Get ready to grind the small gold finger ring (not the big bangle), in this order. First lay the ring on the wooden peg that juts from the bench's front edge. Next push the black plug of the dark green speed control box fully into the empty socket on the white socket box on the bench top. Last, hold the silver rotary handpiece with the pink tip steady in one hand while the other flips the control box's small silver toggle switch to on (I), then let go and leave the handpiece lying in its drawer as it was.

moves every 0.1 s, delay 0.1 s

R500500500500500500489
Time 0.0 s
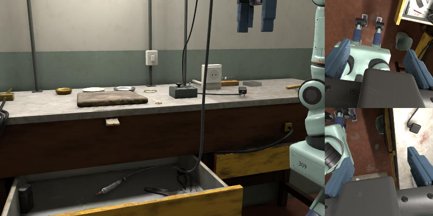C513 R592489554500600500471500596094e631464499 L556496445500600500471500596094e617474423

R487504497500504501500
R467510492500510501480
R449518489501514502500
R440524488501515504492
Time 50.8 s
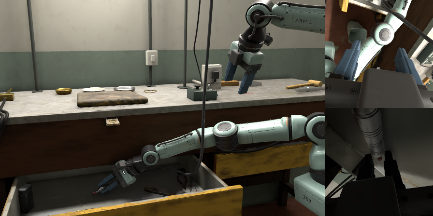C513 R440644518419558493554572457021e560590521 L556537485485588544455454576053e629502426

L495514572526485500492e506498511
L495515572527485499500
L495514571527484497491
L495514569527484495500
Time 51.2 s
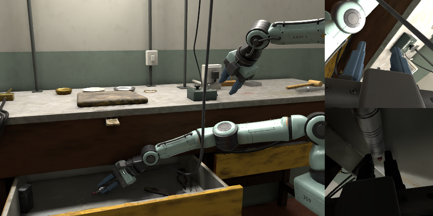C513 R440644518419558493554572457021e560590521 L555541509476572565444435551036e631502428

L496512567527484494492
L496510565527484493500
L497506562528485492494
L497504558527485490500
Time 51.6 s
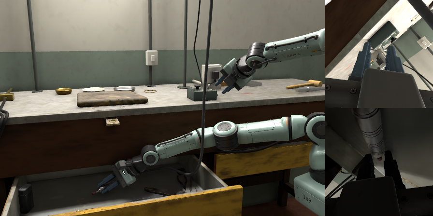C513 R440644518419558493554572457021e560590521 L554545531468552579432429519022e628504434

L497503553526486489500
L498502542522488490500
L499503531516491492500
L499502521512493493500
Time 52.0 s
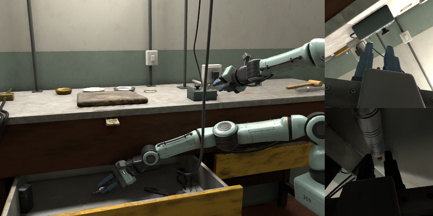C513 R440643518419558493554572457021e560590521 L555546548461533586423437490022e620510437

L499500518511494494500e457534487
L498499518512494494500
R501504500 L498498523516492492500
L499497530521490490500
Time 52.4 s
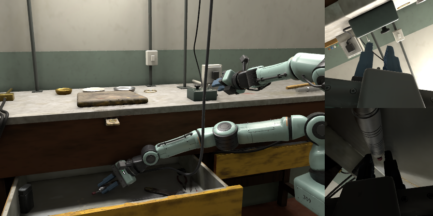C513 R440643518419558493554572457021e560590521 L555547555457526586420445477022e606520434

L500498535525489487500
L500498534526488486500
L501499531527488485500
L502500528527488485500
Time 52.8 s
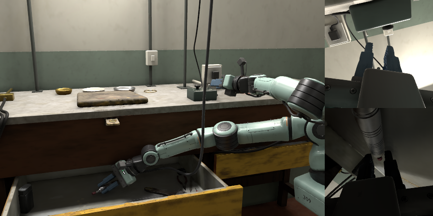C513 R440643518419558493554572457021e560590521 L555547565449511585418466454022e594537440

L503501525527488485500
L503500523526489485500
L504500520526489485500e508531537
L504499518524489485500e512526534
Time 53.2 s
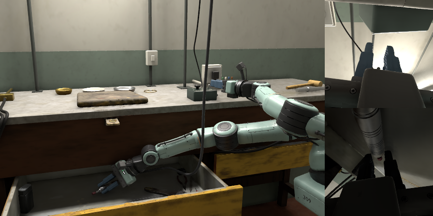C513 R440643518419558493554572457021e560590521 L556547574438496578422498438022e592553451

L503500512517492489500e510517524
Le506509514
hold
L500500500501500500500
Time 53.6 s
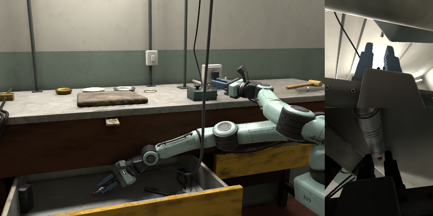C513 R440643518419558493554572457021e560590521 L557546577431491572428519433022e596560461

hold
hold
hold
L493504506500502501495
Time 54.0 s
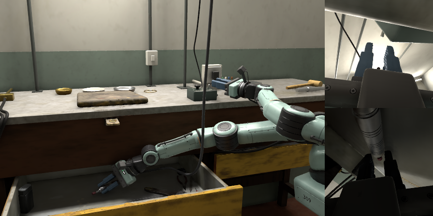C513 R440643518419558493554572457021e560590521 L557546577431490572428519433022e596560461

L488506511500503502500
L484508514500503502500
L486506514
L489504511
